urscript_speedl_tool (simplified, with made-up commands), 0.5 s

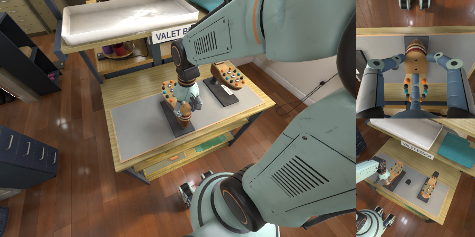R 30 447 339, 1 100 1, -99 1 12, 52, tips 0 -33 146, 30 17 146, -30 17 146. Base. Camera 661, 0 84 54, 100 0 0

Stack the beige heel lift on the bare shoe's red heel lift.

speedl(in_tool([0.000, 0.000, 0.007, 0.00, 0.00, 0.00]), a=5)
rq_move(151)
set_thumb([0.000, -0.019, 0.003])
set_index([0.020, 0.011, 0.005])
set_middle([-0.022, 0.013, 0.005])
set_base([0.000, 0.000, 0.000])
